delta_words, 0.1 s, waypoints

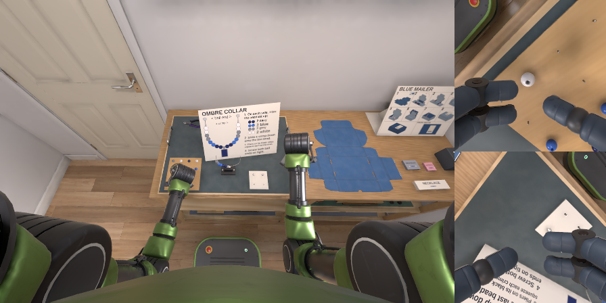R 278 741 378, 0 100 -1, -68 0 -74, 20, tips 0 -19 129, 12 18 131, -12 18 131. L -221 906 340, 0 100 0, -66 0 75, 20, tips 0 19 130, 12 -18 131, -12 -18 130. Base. Camera 1769, 0 87 50, 100 0 0

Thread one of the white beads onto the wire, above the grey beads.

R right 1 tipaway 0 close 1t500500500i500500500m500500500 L left 3 down 11 near 2 tipaway 0 open 1t500500500i500500500m500500500 B500500500
